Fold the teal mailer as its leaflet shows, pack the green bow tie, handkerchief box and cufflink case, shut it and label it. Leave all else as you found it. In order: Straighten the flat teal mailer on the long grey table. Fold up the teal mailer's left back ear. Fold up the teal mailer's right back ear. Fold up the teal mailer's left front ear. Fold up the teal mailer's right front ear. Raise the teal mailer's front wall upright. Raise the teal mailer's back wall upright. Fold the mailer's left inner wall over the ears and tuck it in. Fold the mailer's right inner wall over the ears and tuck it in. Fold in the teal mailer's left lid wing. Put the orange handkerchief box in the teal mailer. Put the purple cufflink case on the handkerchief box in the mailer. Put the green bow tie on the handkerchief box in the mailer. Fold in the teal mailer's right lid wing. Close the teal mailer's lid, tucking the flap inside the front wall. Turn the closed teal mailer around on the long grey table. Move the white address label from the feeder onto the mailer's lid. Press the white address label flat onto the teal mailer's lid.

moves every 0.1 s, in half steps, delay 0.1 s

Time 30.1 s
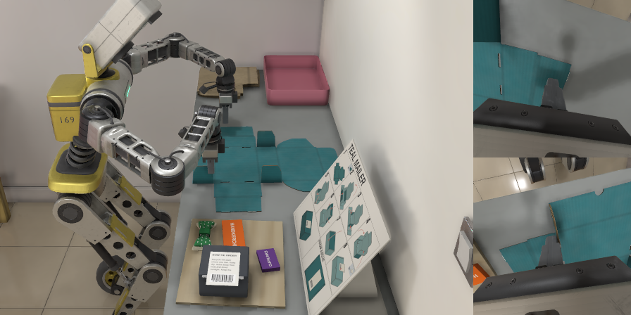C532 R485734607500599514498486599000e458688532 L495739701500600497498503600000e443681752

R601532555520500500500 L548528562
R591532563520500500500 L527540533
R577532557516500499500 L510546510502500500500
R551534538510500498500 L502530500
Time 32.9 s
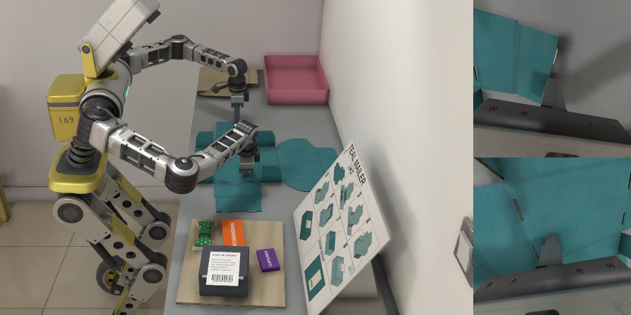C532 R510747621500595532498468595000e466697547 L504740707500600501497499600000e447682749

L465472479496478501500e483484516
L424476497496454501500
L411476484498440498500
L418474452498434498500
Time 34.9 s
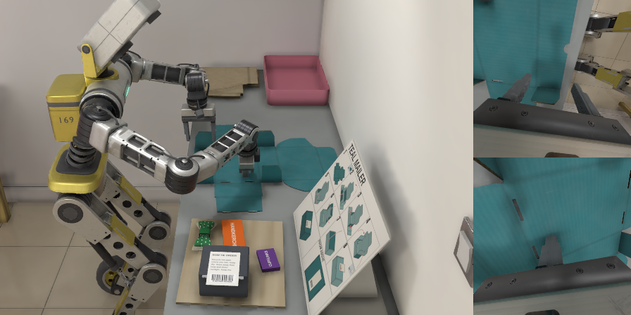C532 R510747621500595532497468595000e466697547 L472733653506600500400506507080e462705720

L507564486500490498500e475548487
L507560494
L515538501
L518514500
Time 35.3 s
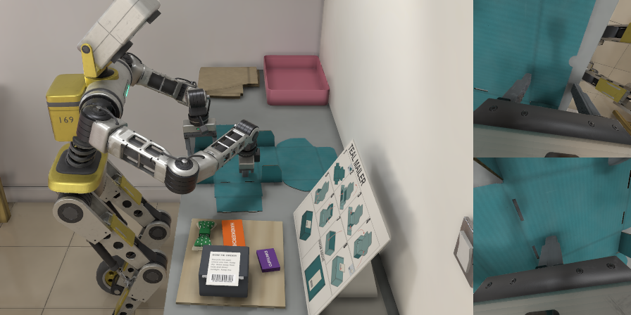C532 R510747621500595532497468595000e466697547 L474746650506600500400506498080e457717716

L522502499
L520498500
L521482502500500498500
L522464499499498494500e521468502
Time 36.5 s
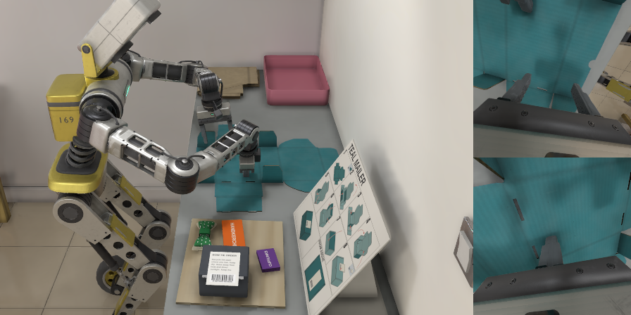C532 R511747621501595532498468595000e466697547 L489730651513599500401513498080e466696718

L525548501499500515500
L512564500500500512500
L506572499500500508500
L504570499500500508500
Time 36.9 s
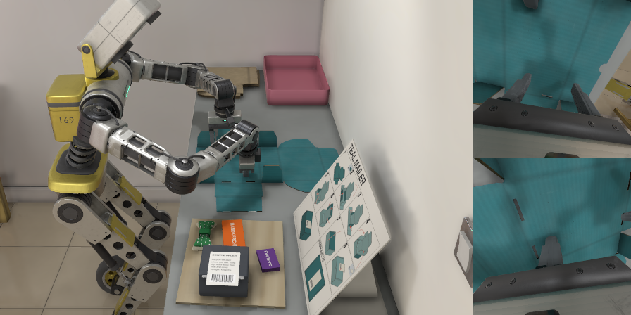C532 R511747621501595532498468595000e466697547 L494739651503600500400503498080e466699716

L502564502500500512500
R493530497495504505500 L500554500499500516500
R500484490492524512500 L500548500
R506432480492546518500
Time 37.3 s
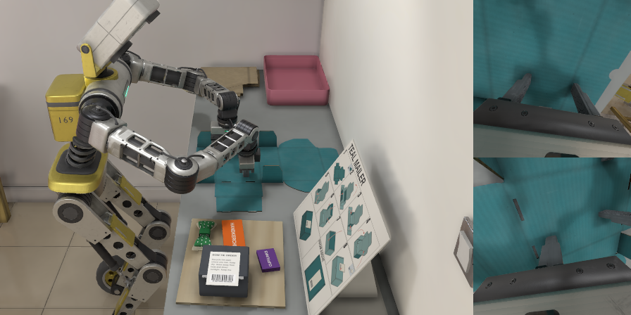C532 R511747621502595532499468595000e466697547 L495747651497600500400497498079e465703715

R516388476491556518500
R516386478491552516500
R512434487494532509500 L498548500
R509482494
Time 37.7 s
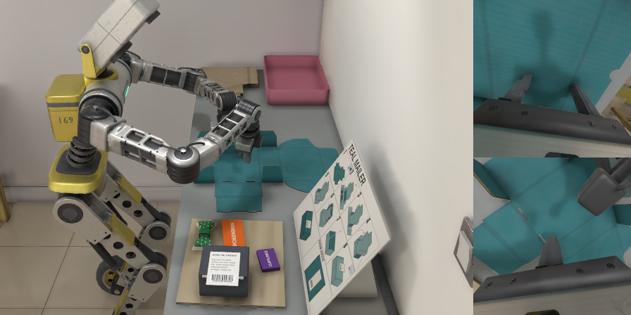C532 R512728617500597525536476590000e468687547 L495747651499600500400499498079e465704715

R506504499
hold
R505516503502492500500 L498540500499502515500
R502554512507466492500e495520497 L498508500500506512500
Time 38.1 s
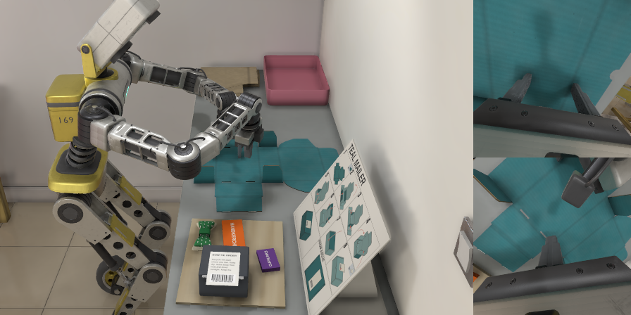C532 R512725616500597524541478589000e469685547 L495747651499600500400499498079e465704715

R500592518509442486500 L494478499500510508515
R496598519509444484500 L482466502499510504500
R493586516507460486500 L461466508498510500500
R496574509505480493500 L432480518500512498500e487496537
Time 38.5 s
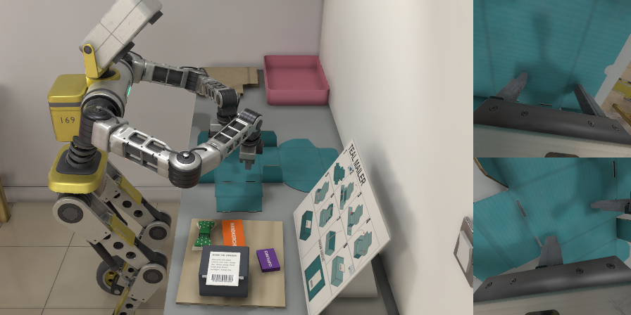C532 R512740619500596529509471595000e467692547 L493744651497600500400497503094e465702715

R498560502 L415488526499514496500
R500542498 L431494531499512496500
R500542498496500503500 L463500536
L490502549500502502500
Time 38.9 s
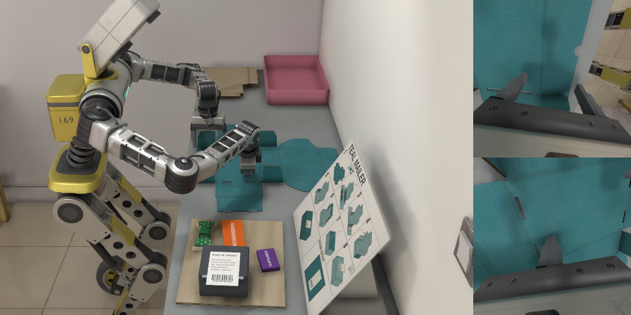C532 R512747620501595532499468595000e466696547 L478740656501600499401501512094e462702724

L506502556
L520500539
L531494514
L535482501502500500500
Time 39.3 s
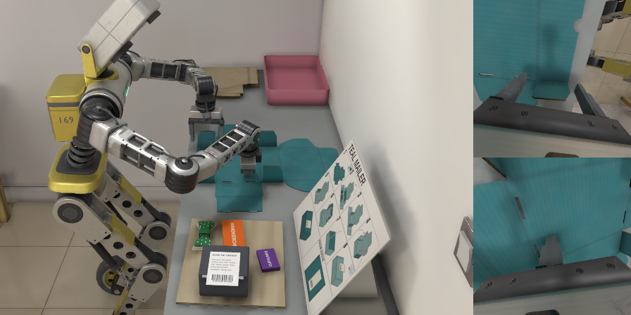C532 R512747620501595532499468595000e466696547 L477740665501600499401501513094e457701733

L533472499e516466497
L541466500500500498500e516454499
L547466500499500496500e515460495
L553474501
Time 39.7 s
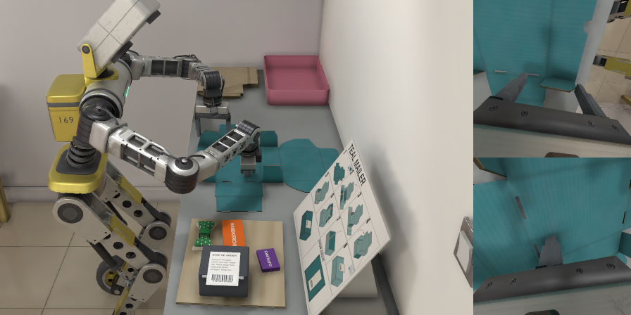C532 R512747621501595532499468595000e466696547 L484734666501600500401501513094e460695732

L555484501501500496500
L559496500
L559508500
L560518502
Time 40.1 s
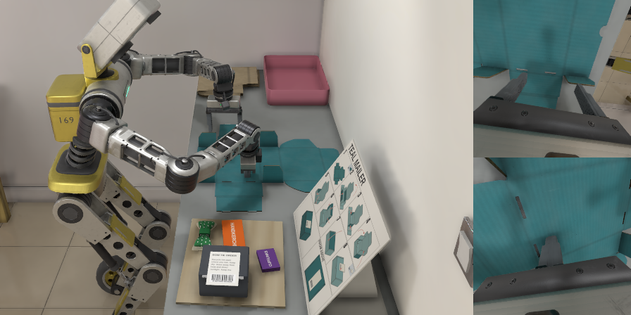C532 R512747621501595532499468595000e466697547 L495729666504600500401504513094e462691729

L550522504
L505508503
L453492502501500496486e487492527
L420492498e482480541
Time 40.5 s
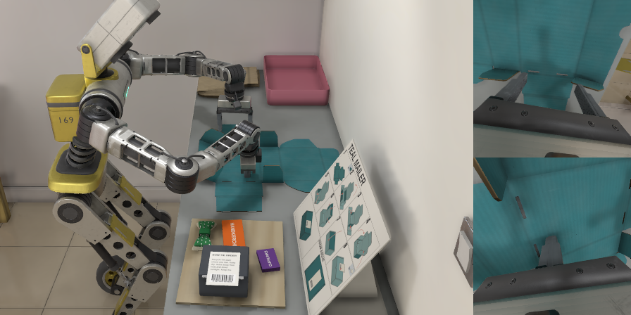C532 R512747621501595532499468595000e466697547 L502729666502600500401502513094e464691726

L407502487499504496500e486486530
L409522464501510496500
L419538445502514491500
L445552440500512490500
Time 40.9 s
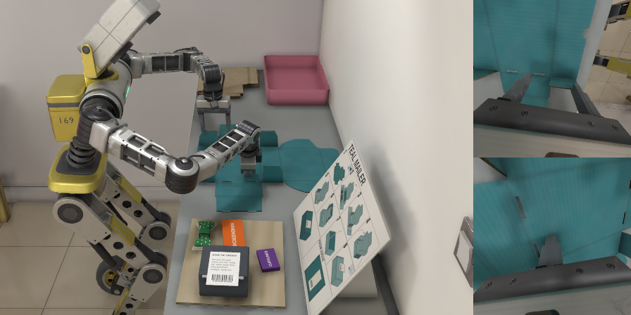C532 R512747621501595532499468595000e466697547 L483729662505600500401505516080e462689730

L471562447500510492500
L493564455501508494500
L504558462501506494500
L518534480
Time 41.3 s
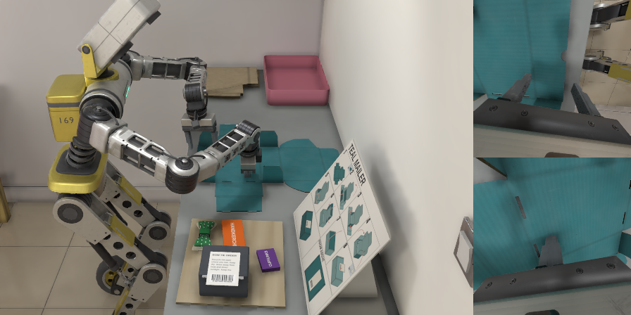C532 R512747621501595532499468595000e466697547 L474741651512599500404512524080e465696722

L527506494
L529486500
L527476501
L537462500498496498500
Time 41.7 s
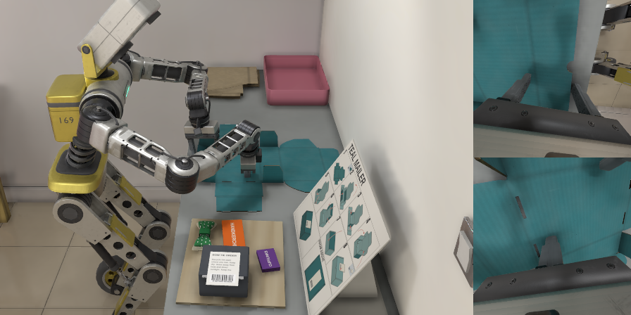C532 R512747621501595532499468595000e466697547 L477744648513599501404513525081e465697719

L539456502498494500500
L544458505498490502500e507470496
L552470505498486502500e507474494
L555490507497482507500
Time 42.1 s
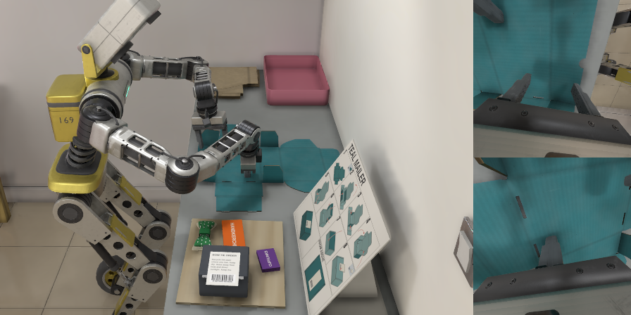C532 R512747621501595532499468595000e466696547 L485735649513599500403513520080e467692719

L551510508499478513500
L538532506499478515500
L522552506499480515500
L511566506498486511500
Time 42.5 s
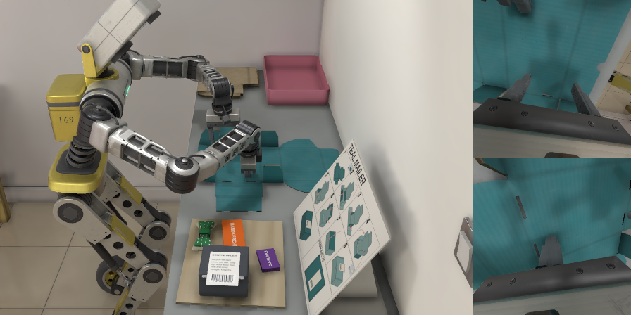C532 R512747621501595532499468595000e466696547 L495736650506600500400506505080e468692717

L507568503500494508500
L502564500500498512500
R497530496497504505500 L500556500499500516500
R502484489492526512500 L498548500499500515500
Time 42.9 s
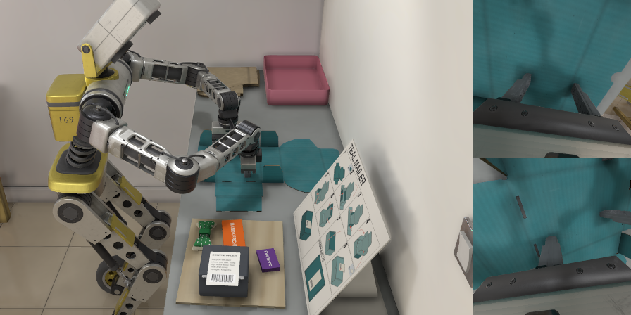C532 R512747621501595532499468595000e466696547 L496747651499600500400499499080e466698716

R507432482490546519500
R516388478490556519500
R516384480491552516500
R512432489496532509500 L498548500
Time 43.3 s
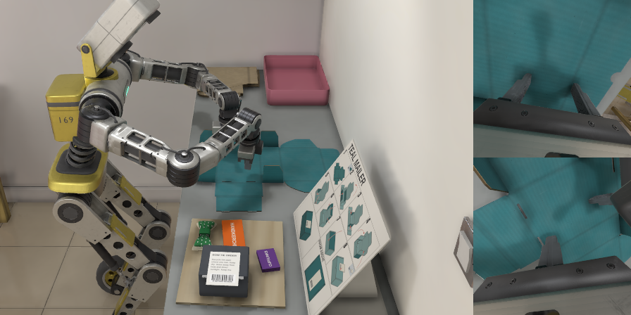C532 R513734618500596526527474593000e468690547 L496747651498600500400498498079e466698716

R507480496499512504500
hold
hold
hold
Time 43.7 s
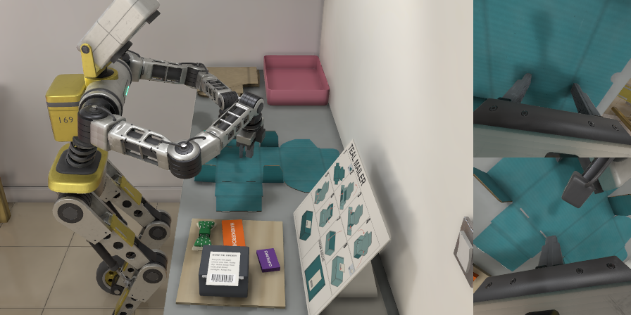C532 R513724616500597524542478588000e469685548 L496747651499600500400499498079e466698716

hold
R508508500
R510510500
R510510500
R510508498
hold
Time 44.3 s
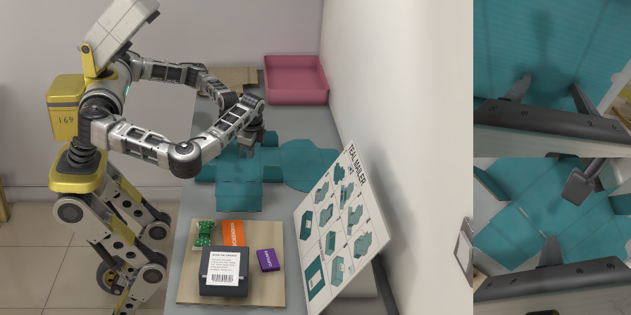C532 R514725616500597524541478588000e469685548 L496747651499600500400499498079e466698716

R506506499
hold
R503526505502486498500 L498532500500504512500
R499568516508458488500 L496496501500510508500e504490499
R495598524511442483500 L484472501499514504500
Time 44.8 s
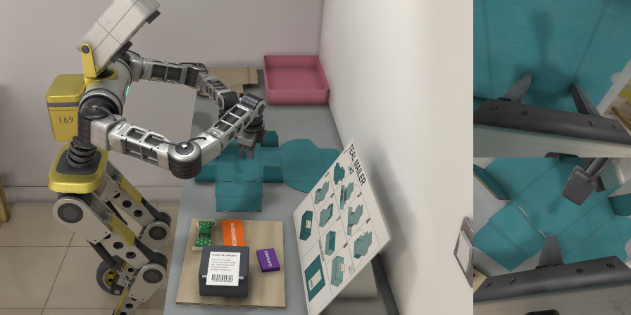C532 R514726616500597525540477589000e469686548 L496747651499600500400499498079e466698716

R492596520509450484500 L463464498500516498500
R493580514506468489500 L434472497500518492500
R497570505501486496500 L409486494500522488500
R500552500500496498500 L411496494500520488500
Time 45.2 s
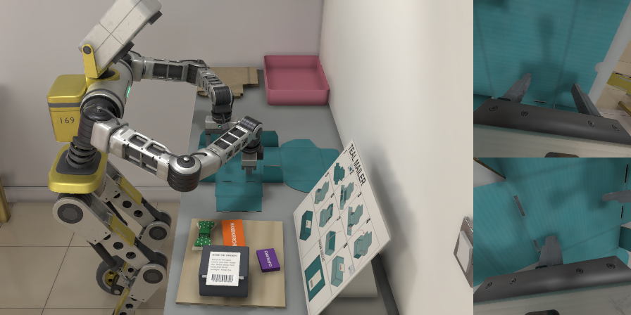C532 R513746620500595531503469595000e467696548 L488742651501600500401501510080e466696719

R498548500 L446508497501512494500
L484522499500506498500
L502536500500504498500e496508503
L506536499502504498500
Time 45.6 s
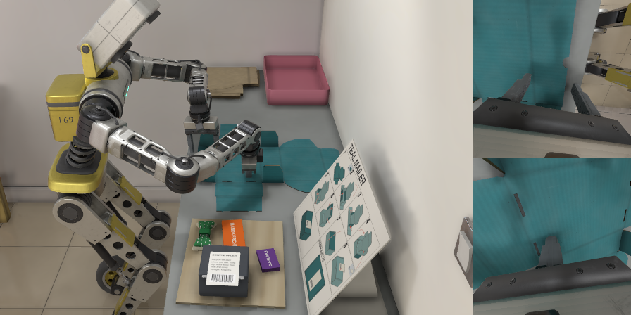C532 R513747620502595532501468595000e466697548 L475742650508600500402508520080e465697721

L508522498
hold
L504502501
hold
